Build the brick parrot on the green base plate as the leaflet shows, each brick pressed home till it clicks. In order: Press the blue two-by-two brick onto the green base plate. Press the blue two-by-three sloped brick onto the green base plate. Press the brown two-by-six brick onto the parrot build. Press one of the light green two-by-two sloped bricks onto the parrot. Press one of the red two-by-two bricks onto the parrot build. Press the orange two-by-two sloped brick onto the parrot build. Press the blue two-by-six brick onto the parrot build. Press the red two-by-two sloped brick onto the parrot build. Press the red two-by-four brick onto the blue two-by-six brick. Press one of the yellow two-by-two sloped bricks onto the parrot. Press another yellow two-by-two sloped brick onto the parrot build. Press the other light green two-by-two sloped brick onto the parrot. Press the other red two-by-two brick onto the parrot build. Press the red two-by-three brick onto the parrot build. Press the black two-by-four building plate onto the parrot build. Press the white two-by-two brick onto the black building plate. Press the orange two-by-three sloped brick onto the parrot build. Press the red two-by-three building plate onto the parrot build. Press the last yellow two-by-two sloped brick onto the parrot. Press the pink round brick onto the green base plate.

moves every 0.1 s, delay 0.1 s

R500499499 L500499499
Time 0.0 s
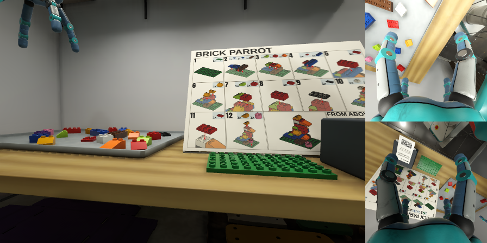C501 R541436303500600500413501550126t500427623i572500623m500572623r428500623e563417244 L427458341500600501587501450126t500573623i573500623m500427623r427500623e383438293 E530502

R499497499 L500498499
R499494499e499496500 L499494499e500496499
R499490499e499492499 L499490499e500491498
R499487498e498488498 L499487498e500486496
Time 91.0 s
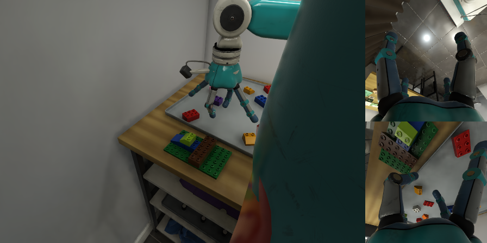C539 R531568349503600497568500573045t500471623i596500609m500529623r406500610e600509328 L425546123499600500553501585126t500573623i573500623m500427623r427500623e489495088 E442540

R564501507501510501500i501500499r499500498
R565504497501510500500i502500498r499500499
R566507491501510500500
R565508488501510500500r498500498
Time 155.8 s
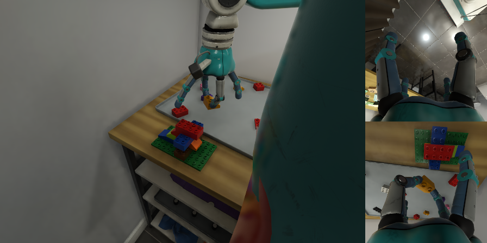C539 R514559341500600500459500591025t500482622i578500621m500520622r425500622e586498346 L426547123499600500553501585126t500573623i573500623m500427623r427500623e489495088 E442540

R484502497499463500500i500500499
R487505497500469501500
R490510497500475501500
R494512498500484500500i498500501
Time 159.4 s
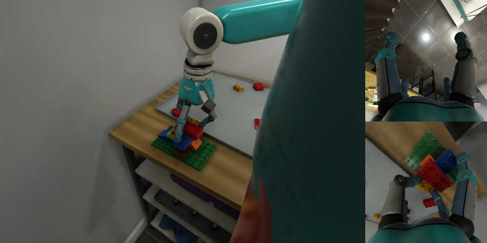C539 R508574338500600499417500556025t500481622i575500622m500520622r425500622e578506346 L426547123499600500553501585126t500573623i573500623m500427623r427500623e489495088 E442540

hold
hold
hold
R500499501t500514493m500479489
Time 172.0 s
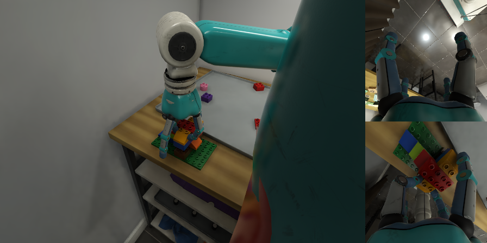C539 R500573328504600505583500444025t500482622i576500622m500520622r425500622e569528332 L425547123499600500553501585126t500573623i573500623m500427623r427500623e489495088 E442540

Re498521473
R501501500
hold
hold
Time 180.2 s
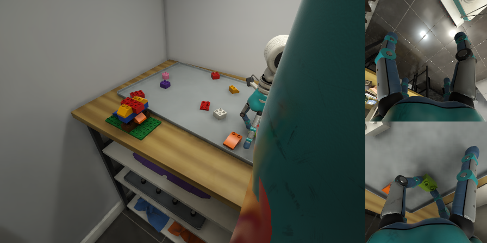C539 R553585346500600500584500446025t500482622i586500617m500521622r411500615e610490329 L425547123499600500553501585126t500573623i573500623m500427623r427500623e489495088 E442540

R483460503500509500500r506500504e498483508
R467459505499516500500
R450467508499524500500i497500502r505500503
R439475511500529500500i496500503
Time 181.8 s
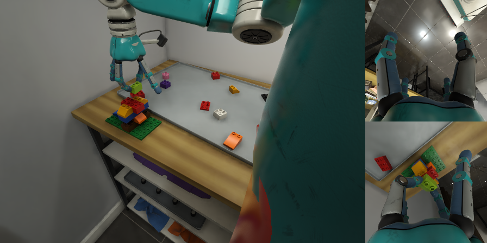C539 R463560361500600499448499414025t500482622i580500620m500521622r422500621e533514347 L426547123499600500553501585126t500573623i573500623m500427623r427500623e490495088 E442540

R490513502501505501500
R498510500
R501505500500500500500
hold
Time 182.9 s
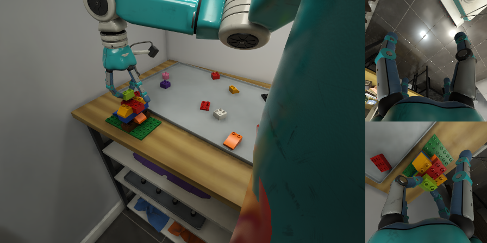C539 R460565362500600500444500417025t500482622i580500620m500521622r422500621e530515345 L426547123499600500553501585126t500573623i573500623m500427623r427500623e490495088 E442540

R501504498502500498500
R500504498
R500503499
R501502500
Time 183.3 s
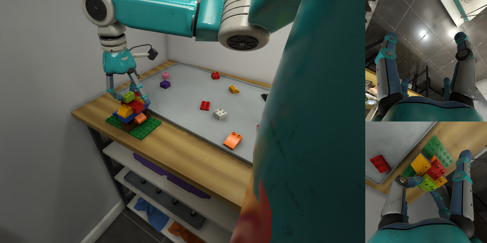C539 R460567361502600502444502417025t500482622i580500620m500521622r422500621e529516345 L426547123499600500553501585126t500573623i573500623m500427623r427500623e490495088 E442540

R501502500
R501503500
R500504500
R500506500
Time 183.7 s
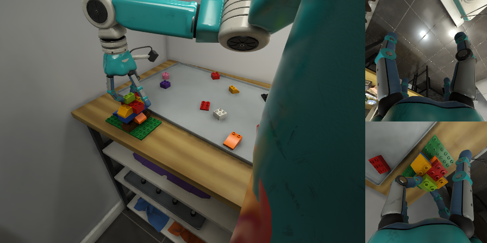C539 R460568362501600502444502417025t500482622i580500620m500521622r422500621e529516345 L425547123499600500553501585126t500573623i573500623m500427623r427500623e489495088 E442540

R500508500
R501510500500500499500
R501510500
R501511500
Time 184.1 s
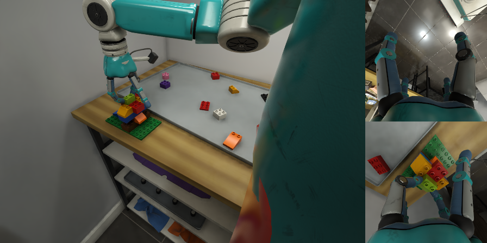C539 R459569362502600503444503417025t500482622i580500620m500520622r422500621e529516345 L425547123499600500553501585126t500573623i573500623m500427623r427500623e489495088 E442540

R501514500
R500500501t500523486m500468480r501500500
R500499500
hold
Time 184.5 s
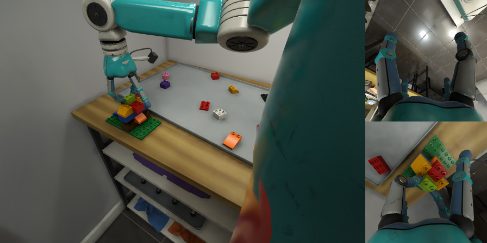C539 R460569362502600502444503417025t500482622i580500620m500520621r423500621e529516345 L426547123499600500553501585126t500573623i573500623m500427623r427500623e490495088 E442540

Rr502500501
hold
hold
R500500498t500516492i503500498m500478489
R499499497t500504498i501500500m500494498r499500500
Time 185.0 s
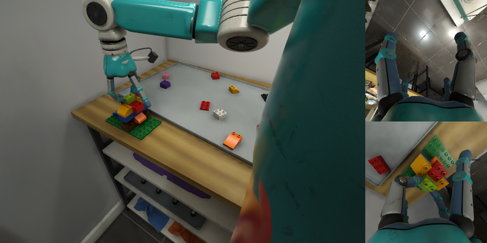C539 R460569362502600502444503417025t500482622i580500620m500520621r425500622e529516345 L426547123499600500553501585126t500573623i573500623m500427623r427500623e489495088 E442540

R499498498t500499500m500501500r499500499
R499497499t500498500m500502500
R499496499t500498500m500503500
R500494499t500494500i502500499m500505500r497500499
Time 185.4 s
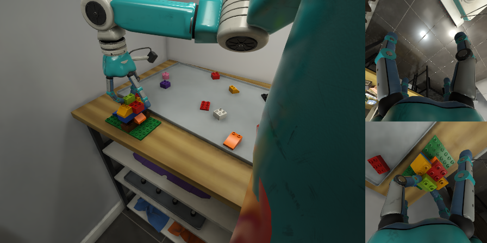C539 R459569361502600502444503417030t500478623i581500620m500522622r424500622e528516345 L426547123499600500553501585126t500573623i573500623m500427623r427500623e489495088 E442540

R501486500t500492500i508500494m500507501r490500495
R504479502500502500500i511500492m500505501r488500493
R518477509500512500500i507500495m500503501r489500493
R535480516500522500500t500499500i511500492r489500492
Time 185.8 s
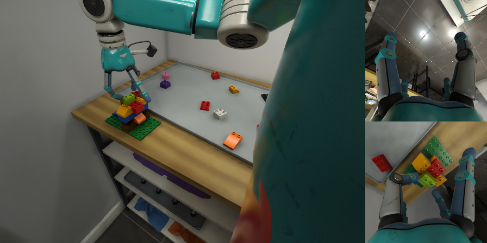C539 R461562362502600502442503419044t500471623i586500617m500528623r415500617e531514347 L426547123499600500553501585126t500573623i573500623m500427623r427500623e490495088 E442540

R550491522500530500500m500501500r492500494
R557500524499534500500i506500495m500501500r494500495
R557504522499531500500
R551504520500524500500i503500497r498500498
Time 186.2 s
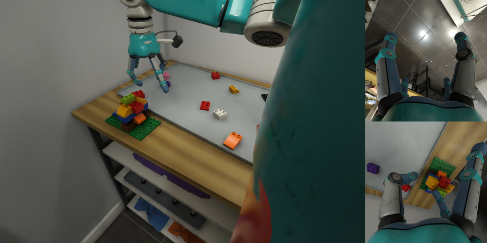C539 R482560371502600500412502452045t500470623i594500611m500529623r406500610e551515348 L425547123499600500553501585126t500573623i573500623m500427623r427500623e489495088 E442540

R543504516500518500500i502500498
R535504512500514500500
R525503508500509500500i503500498
R516501505500506500500
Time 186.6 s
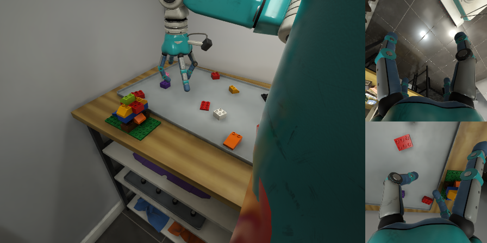C539 R499562377502600500403502476045t500470623i594500610m500529623r404500609e563515346 L425547123499600500553501585126t500573623i573500623m500427623r427500623e489495088 E442540

R508500503i502500498
R503499501
hold
hold
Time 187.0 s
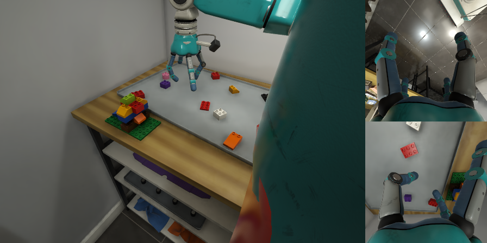C539 R502562378502600500402502480045t500470623i596500608m500529623r404500608e565515346 L425547123499600500553501585126t500573623i573500623m500427623r427500623e489495088 E442540

B501500500
B508500500
B520500500
B534500500
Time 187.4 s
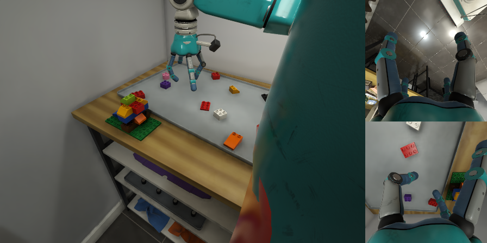C539 R502562379502600500402502480045t500470623i596500608m500529623r404500608e563515347 L425547123499600500553501585126t500573623i573500623m500427623r427500623e487495089 E442540

B545500500
B554500501
B558500501
B559500501
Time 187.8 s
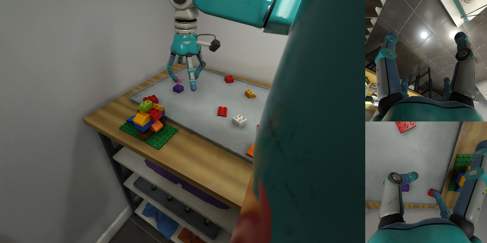C539 R502562378502600500402502480045t500470623i596500608m500529623r404500608e562515347 L426547123499600500553501585126t500573623i573500623m500427623r427500623e487495090 E442540

B556500501
B548500501
B538500501
B524500501
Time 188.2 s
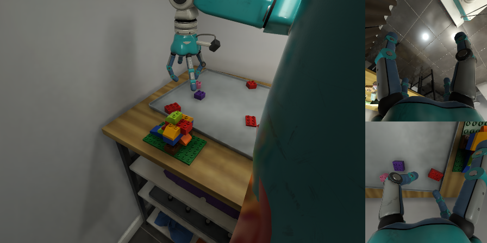C539 R503562378502600500402502480045t500470623i596500608m500529623r404500608e564514346 L426547123500600499553501585126t500573623i573500623m500427623r427500623e489495088 E442540

hold
hold
hold
hold
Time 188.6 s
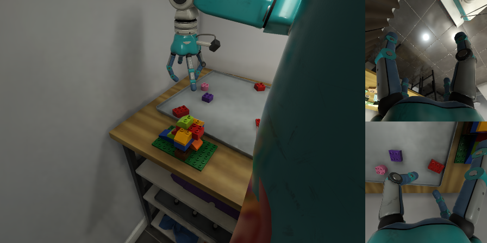C539 R502562378502600500402502480045t500470623i596500608m500529623r404500608e565515346 L425547123499600500553501585126t500573623i573500623m500427623r427500623e489495088 E442540

hold
hold
hold
R511500504500507500500 B500500500
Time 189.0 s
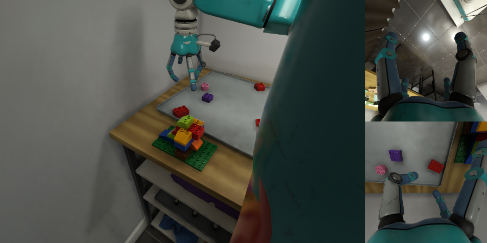C539 R502562378502600500402502480045t500470623i596500608m500529623r404500608e565515346 L426547123499600500553501585126t500573623i573500623m500427623r427500623e489495088 E442540

R522502511500514500500
R536505519500523500500
R548506524500531501500
R557507526500536501500
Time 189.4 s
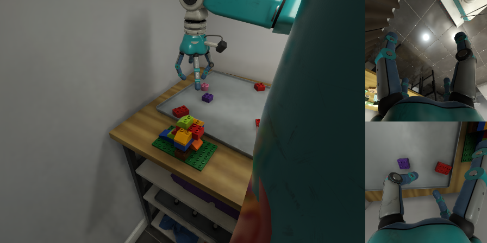C539 R514564384502600499400502505045t500470623i596500608m500529623r404500608e574514343 L426547123499600500553501585126t500573623i573500623m500427623r427500623e490495088 E442540

R560508528500538500500
R560509529500539500500
R559509529500538500500
R560510528500537500500
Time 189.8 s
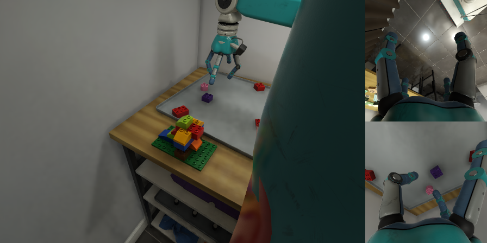C539 R539568396500600499419501558045t500470623i596500608m500529623r404500608e583513339 L425547123499600500553501585126t500573623i573500623m500427623r427500623e489495088 E442540

R560510527501536500500
R557511524501533499500
R552511521501529499500
R544509517501524500500
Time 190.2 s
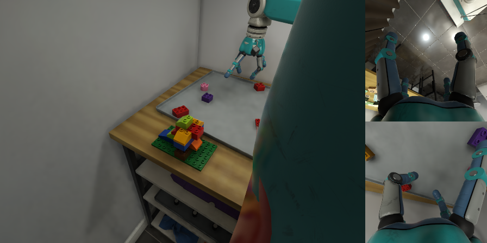C539 R564573407500600499458501591045t500470623i596500608m500529623r404500608e584511339 L425547123499600500553501585126t500573623i573500623m500427623r427500623e489495088 E442540

R535507514501520500500
R525505510500514500500
R517503507500509499500
R508500504500505499500
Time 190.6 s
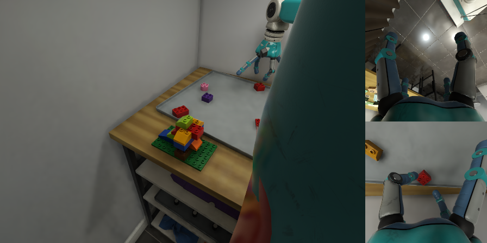C539 R578576413499600499483500599045t500470623i596500608m500529623r404500608e582509342 L425547123499600500553501585126t500573623i573500623m500427623r427500623e489495088 E442540

hold
R500499500
hold
hold
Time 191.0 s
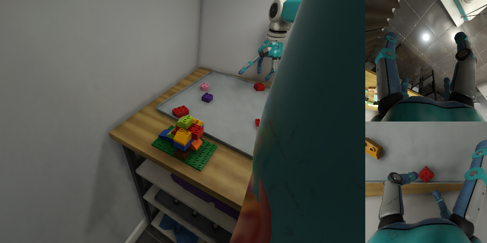C539 R579576413500600500486500599045t500470623i596500608m500529623r404500608e581509343 L426547123499600500553501585126t500573623i573500623m500427623r427500623e489495088 E442540

hold
R500506499500499500500
R501513498
R501519498500499499500
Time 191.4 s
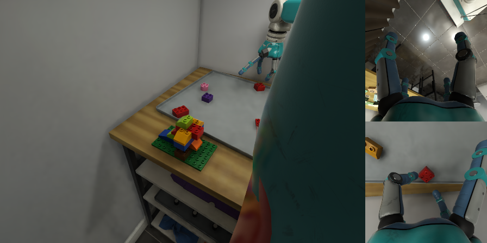C539 R579578413500600500485500599045t500470623i596500608m500529623r404500608e580509343 L426547123499600500553501585126t500573623i573500623m500427623r427500623e489495088 E442540

R501520499
R500517500
R500511500
R500505500
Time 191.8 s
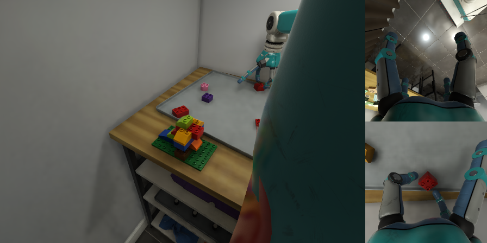C539 R580586413501600500485501599045t500470623i596500608m500529623r404500608e576511344 L425547123499600500553501585126t500573623i573500623m500427623r427500623e489495088 E442540

R500501500
hold
hold
R500499500
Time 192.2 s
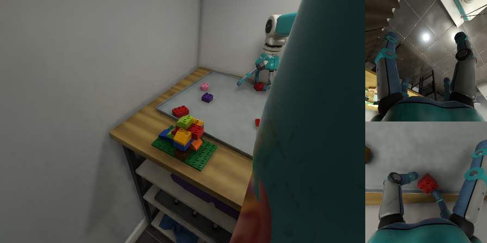C539 R580587413501600500484501599045t500470623i596500608m500529623r404500608e575511344 L426547123499600500553501585126t500573623i573500623m500427623r427500623e489495088 E442540

hold
hold
R500501498
R500502497500501499500
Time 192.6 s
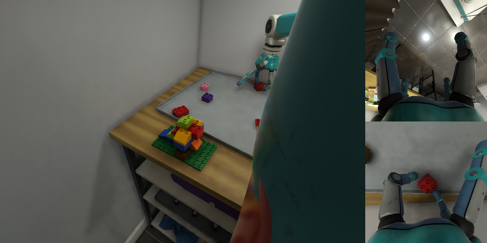C539 R580587413501600500485500599045t500470623i596500608m500529623r404500608e575511344 L426547123499600500553501585126t500573623i573500623m500427623r427500623e489495088 E442540

R500502499
R499500501
hold
hold
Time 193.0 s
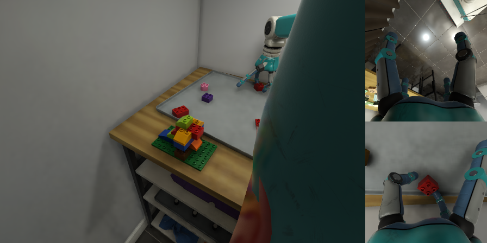C539 R579588413502600500485501599045t500470623i596500608m500529623r404500608e575511344 L426547123499600500553501585126t500573623i573500623m500427623r427500623e489495088 E442540

hold
Rt500505500m500495500
hold
hold
Rt500505500m500495500
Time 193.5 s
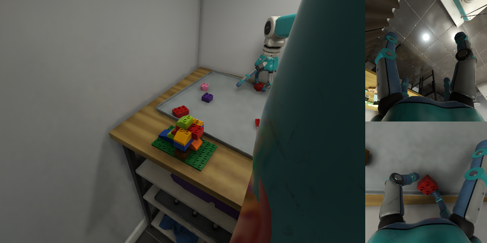C539 R580588413502600500485501599038t500474623i596500608m500526623r404500608e575511344 L426547123499600500553501585126t500573623i573500623m500427623r427500623e489495088 E442540

Rm500495500
Rt500504500m500495500
Rt500505500m500495500
Rt500501500m500498500
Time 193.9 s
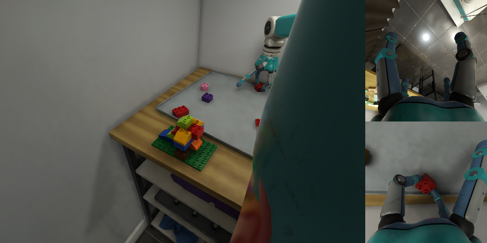C539 R580588413502600500485501599029t500479624i596500608m500521624r404500608e575511344 L426547123499600500553501585126t500573623i573500623m500427623r427500623e489495088 E442540

Rt500509495i497500502m500485493r501500501
Rt500518490i495500504m500473484r503500503
Rt500524485i495500504m500466476r505500504
Rt500523486i495500504m500468477r505500504
R500493500i495500504m500468478r505500504
